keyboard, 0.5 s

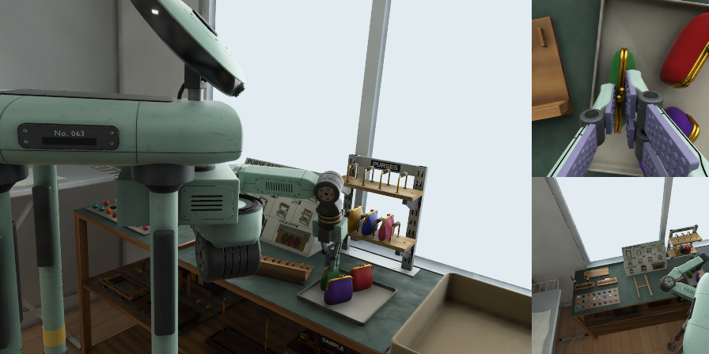R 218 490 1080, 15 96 25, 86 0 -52, 8. Base. Camera 1354, 1 23 97, 100 -6 0

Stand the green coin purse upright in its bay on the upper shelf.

> a1 r20 x1
